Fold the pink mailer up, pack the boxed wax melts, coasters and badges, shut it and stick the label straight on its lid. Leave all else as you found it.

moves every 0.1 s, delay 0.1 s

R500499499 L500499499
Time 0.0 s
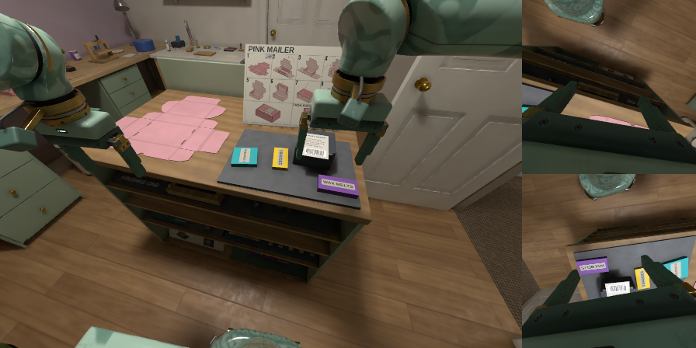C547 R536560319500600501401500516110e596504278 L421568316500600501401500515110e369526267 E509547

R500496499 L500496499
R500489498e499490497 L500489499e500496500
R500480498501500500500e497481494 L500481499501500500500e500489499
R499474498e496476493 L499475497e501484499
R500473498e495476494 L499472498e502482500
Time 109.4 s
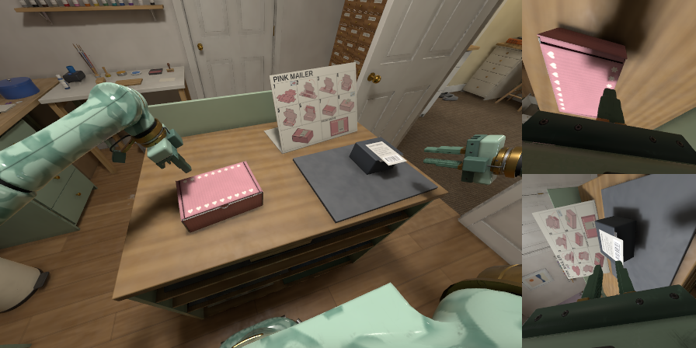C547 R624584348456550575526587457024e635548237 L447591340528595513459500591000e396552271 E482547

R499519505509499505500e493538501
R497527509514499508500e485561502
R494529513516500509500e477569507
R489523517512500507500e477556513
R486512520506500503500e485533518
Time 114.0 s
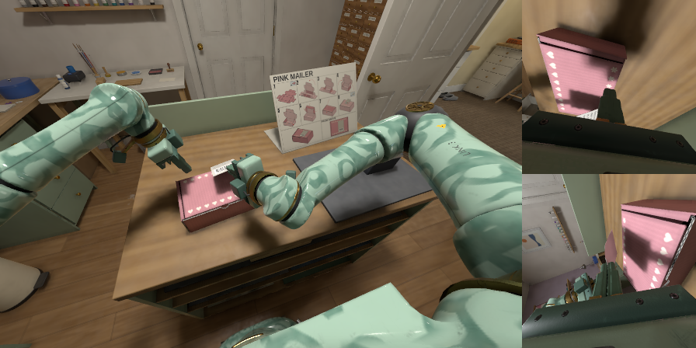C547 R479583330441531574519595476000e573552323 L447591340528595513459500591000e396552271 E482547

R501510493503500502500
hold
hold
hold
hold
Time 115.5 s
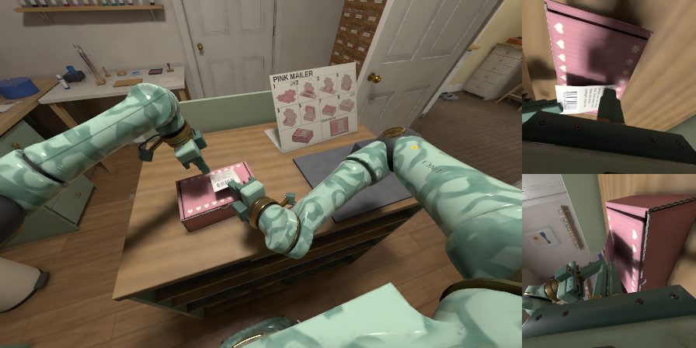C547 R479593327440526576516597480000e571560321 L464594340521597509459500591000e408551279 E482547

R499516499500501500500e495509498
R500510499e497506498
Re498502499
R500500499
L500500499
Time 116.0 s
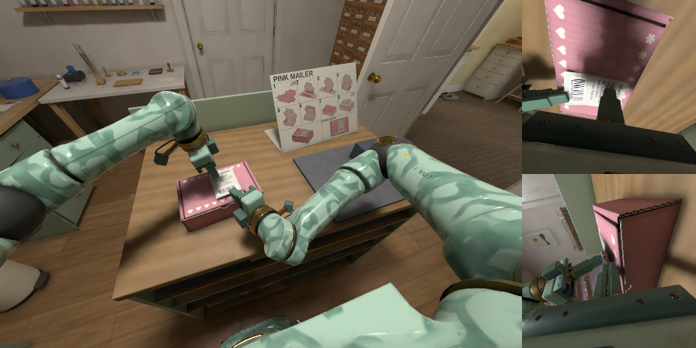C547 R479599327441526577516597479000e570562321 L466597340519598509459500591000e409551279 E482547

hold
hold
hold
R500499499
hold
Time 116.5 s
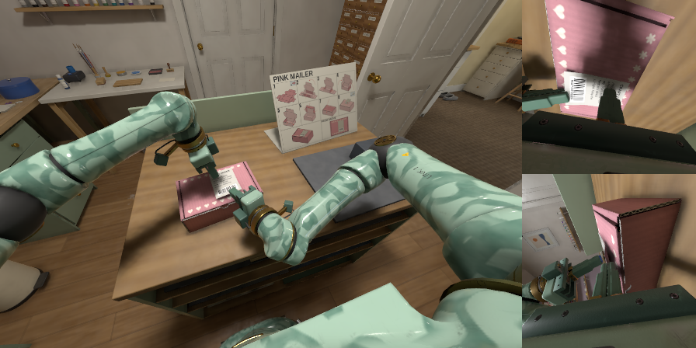C547 R479599327441526576516597479000e570562321 L466597340519598509459500591000e409552279 E482547

R500499499
hold
hold
R499497498
R498495496
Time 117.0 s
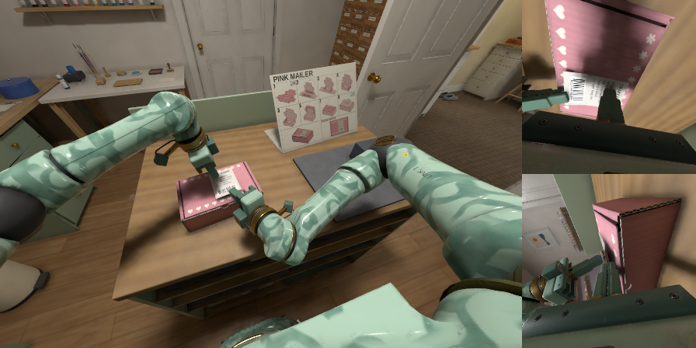C547 R479599327441526577516597479000e570562321 L466597340519598509459500591000e409552279 E482547

R498498495500501500500
R498503495500502500500
hold
hold
hold
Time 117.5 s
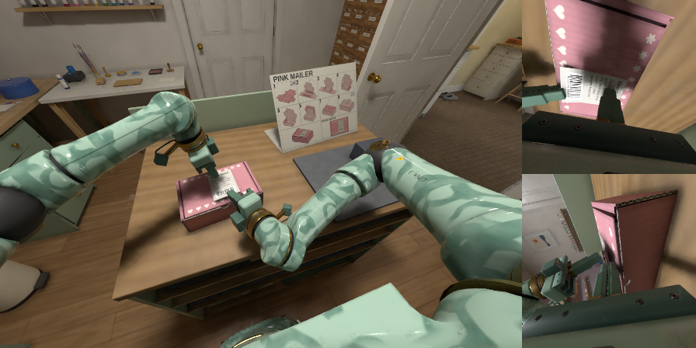C547 R478599325442526577516596479000e568565320 L466597340519598509459500591000e409551279 E482547

L500505499
L500510499
L500511500
L500509500
hold
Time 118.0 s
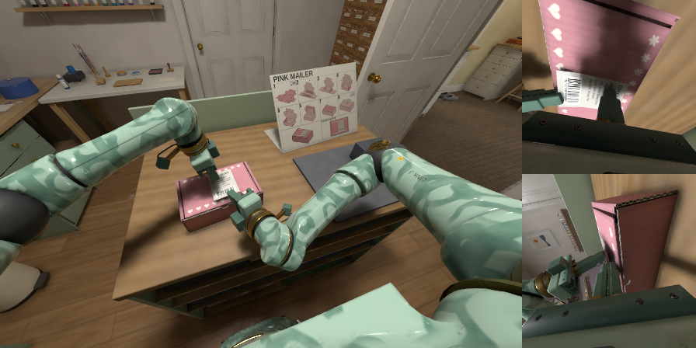C547 R478599325442526577516596479000e568565320 L466601340519598509459500591000e410554279 E482547

L500502499
hold
hold
L500503499
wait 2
R500499499500500500510
R501498499
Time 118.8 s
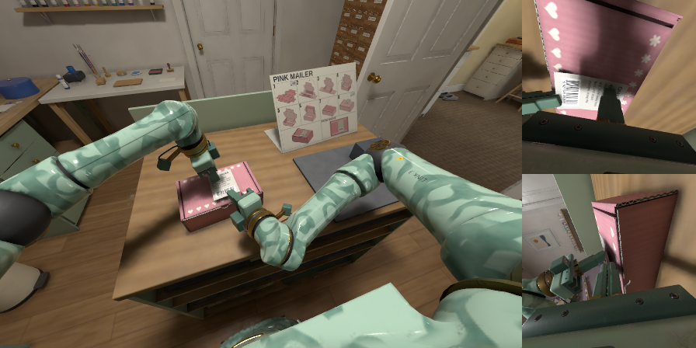C547 R478598325442526577515597479010e568565320 L466601340519598509459500591000e409554279 E482547

R503497496 L500503499
R505496494 L500503499
R508496489
R511495488501498499500
R514494500503487494500e523460508
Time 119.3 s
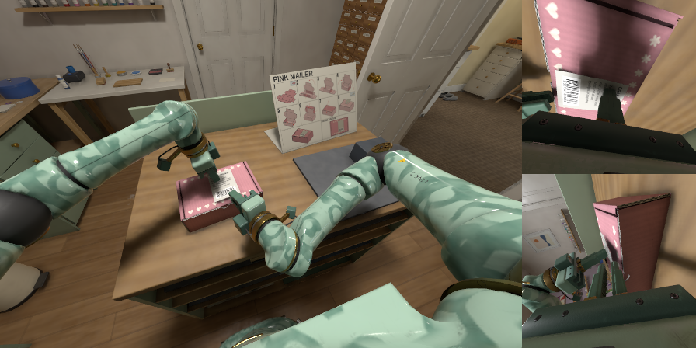C547 R482597321442526577516596479010e571566319 L466601340519598509459499591000e409554279 E482547

R515492515504474490490e538420509 L500504499
R514492522505468488500e545410500
R512493521505466487500
R509494520505467486500
R505496519505469487500
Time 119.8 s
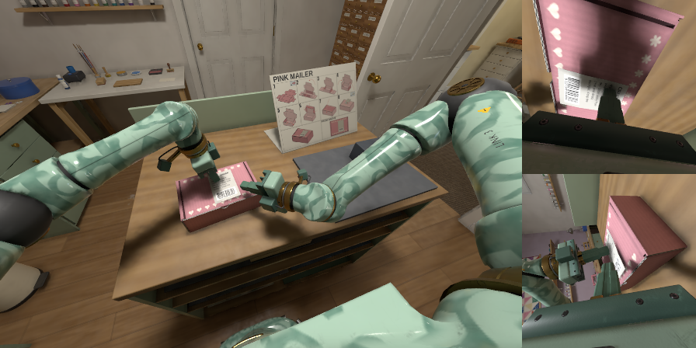C547 R488593330416536540541591505000e590529318 L466601340519598509459499591000e409554279 E482547

R502498519505470488500
R501500518504472489500
R502503518504475489500e517540494
R504504518504477489500e504537499
R501503514503478491500e491524505
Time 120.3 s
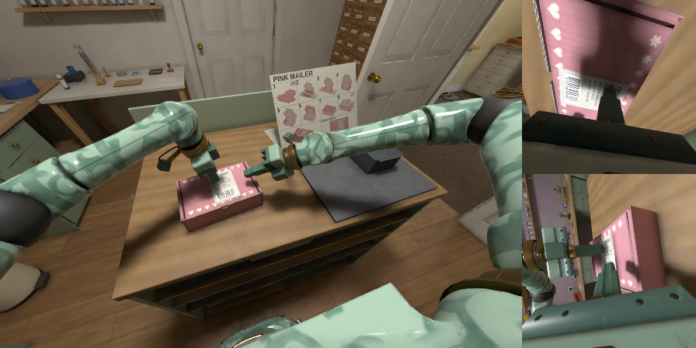C547 R489593340415553502550579535000e598539314 L466601340519598509459499591000e409554279 E482547

R500510512502483493500
R499517508502488496500
R499519504
R500516501
R500509500
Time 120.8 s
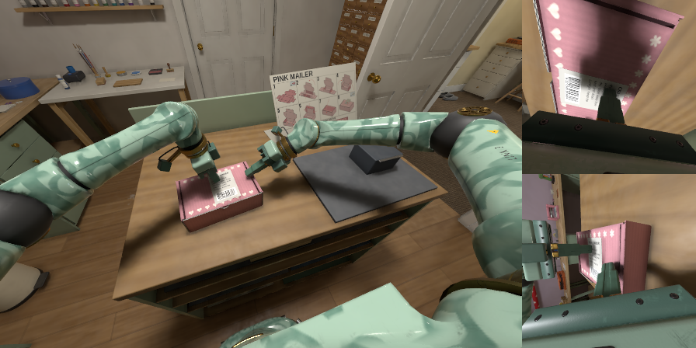C547 R489601345420559488548575546000e592546317 L466602340519598509459500591000e409555279 E482547

hold
hold
R500504500 L500503499499500500500
R500506500
hold
hold
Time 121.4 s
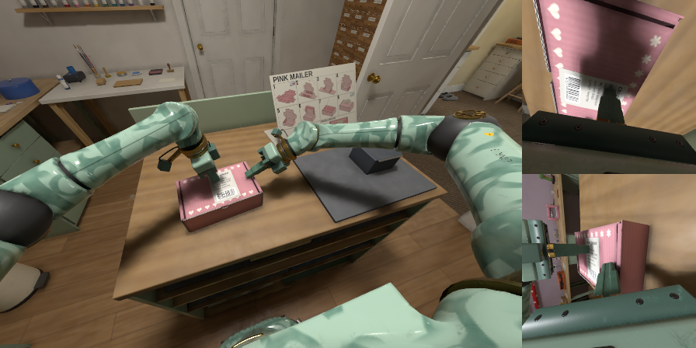C547 R489602345419558488547575546000e592547317 L466602340519598509459499591000e409555279 E482547

hold
L505503504
L515503512
L523502518
L527500519
L524499508
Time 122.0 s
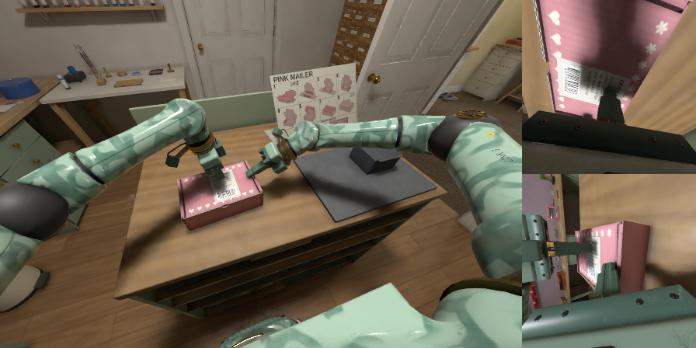C547 R490602345419558488547575546000e593547317 L472602345518598508459500591000e420553283 E482547

L516498491
L502499481
L486501482
L477503485
L474504485
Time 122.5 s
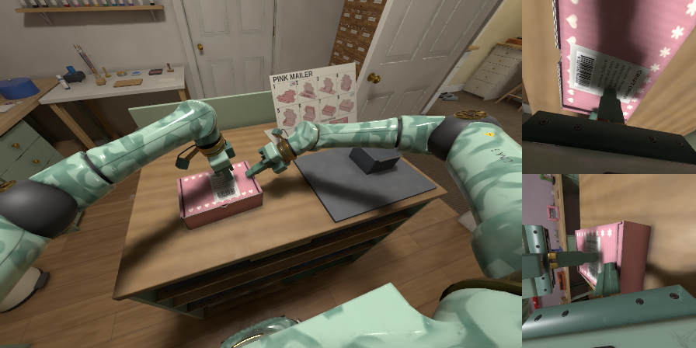C547 R489602345419558488547575546000e592547317 L474602340519598509459500591000e413555280 E482547

L483504483
L498505479
L512506483
L523505496
L529503506
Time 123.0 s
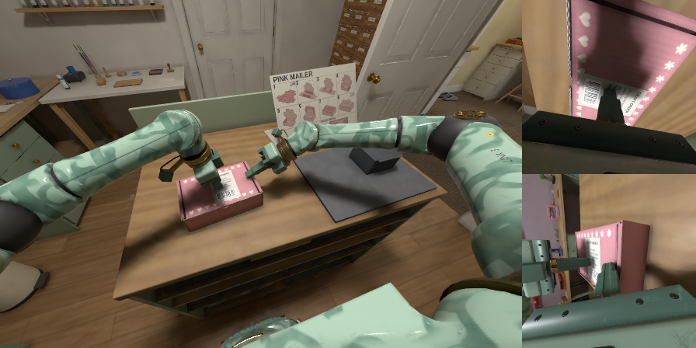C547 R490602345420558488547575546000e593547317 L471602332519598510458499591000e409555279 E482547

L532501510
L527499502
L518499488
L503499479
L486501481
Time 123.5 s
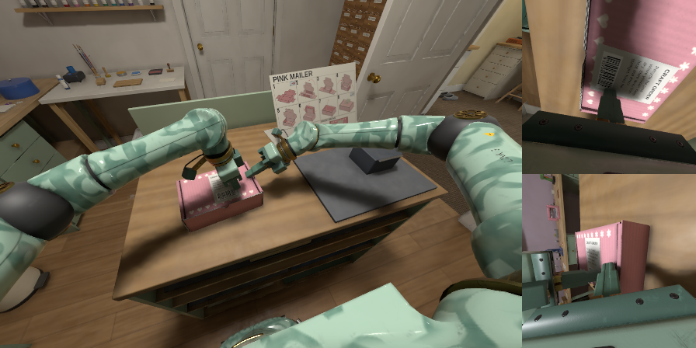C547 R489602345419558488547575546000e592547317 L484602330519598509459500591000e414554281 E482547

L475503486
L472504488
L478503490
hold
hold
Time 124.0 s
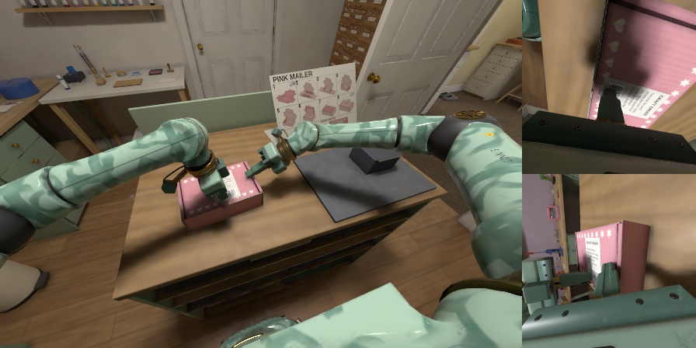C547 R489602345419558488547575546000e592547317 L473602324520598509459500591000e403555276 E482547

hold
R500494499 L488479496
R503482500500500499540 L475457490499500501540
R516468503500500499540 L461455482500500500540
R531464505500500499540 L451467475500500500540
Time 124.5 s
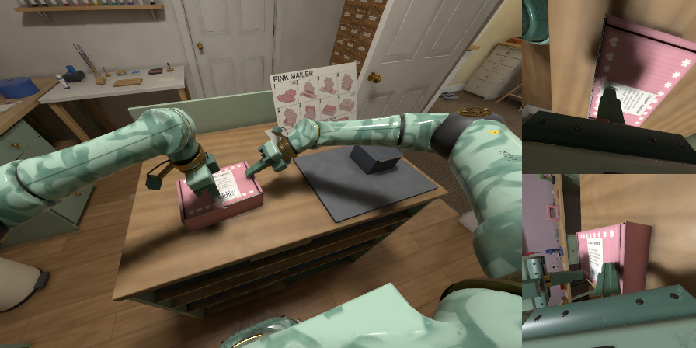C547 R491597345420558488548575546012e596542315 L466591320519598509459500591024e395546271 E482547

R543468508500500500540 L444474472499500500540
R548475510500499500540 L442476473499501500531
R548479510 L445478474
R541482508 L453481477
R525490504 L471488486
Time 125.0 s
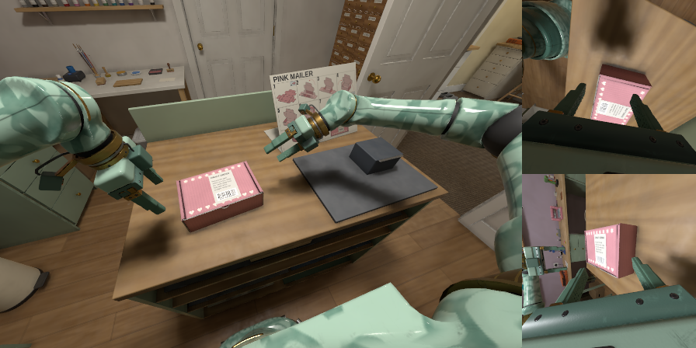C547 R514582350420559488548575546080e609538306 L437579307520598509459500591080e375539249 E482547

L489495495e495501492
R501500500e500497500
R500500500
hold
hold
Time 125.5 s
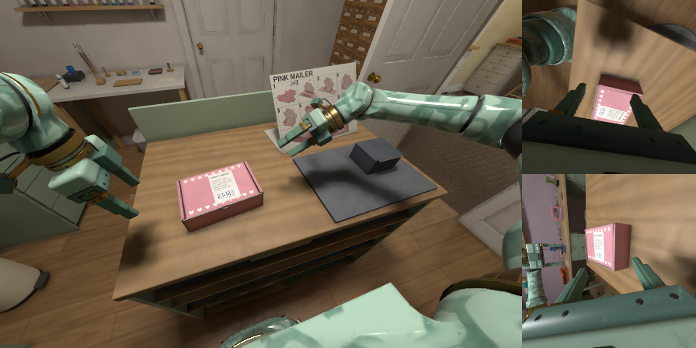C547 R518580350420559487548575546080e610537305 L432577305519598508459500591080e374540247 E482547

hold
hold
hold
hold
hold
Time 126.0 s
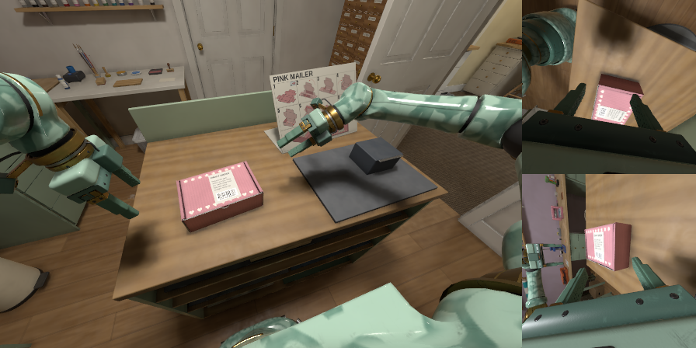C547 R518580350420559487548575546080e610537305 L432577305519598508459500591080e374540247 E482547

hold
hold
hold
hold
hold
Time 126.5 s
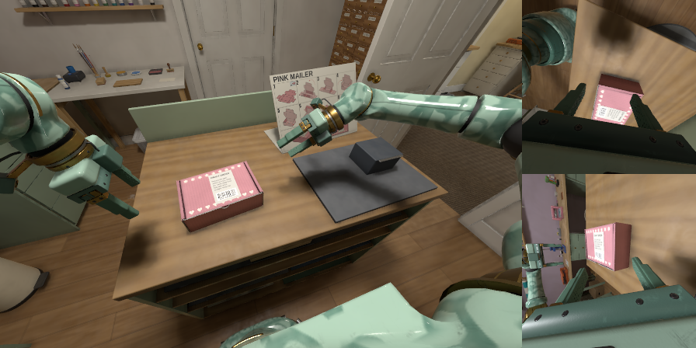C547 R518580350420559487548575546080e610537305 L432577305519598508459500591080e374540247 E482547

done
